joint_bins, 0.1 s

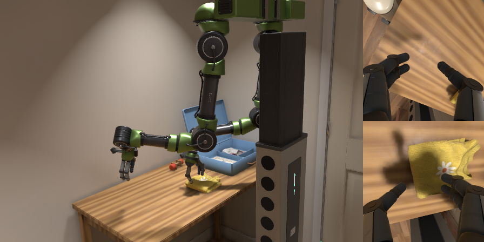R joints -44 -1 85 22 -67 126, 345 57 78, 1 -23 -97, 5 -97 23, 65, tips 0 -42 146, 12 41 147, -12 41 147. L joints 45 1 100 49 -101 82, 435 426 199, 19 -3 -98, 50 -86 12, 52, tips 0 35 145, 12 -34 146, -12 -34 146. Torso joints 818. Base. Camera -731 1243 782, 68 -69 -24, -72 -69 -5

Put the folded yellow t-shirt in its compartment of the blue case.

129 127 127 130 131 126 133 128 128 128 128 128 128 128 128 128 128 128 128 128 128 128 107 128 128 128 128 128 128 128 128 128 128 128 128 128
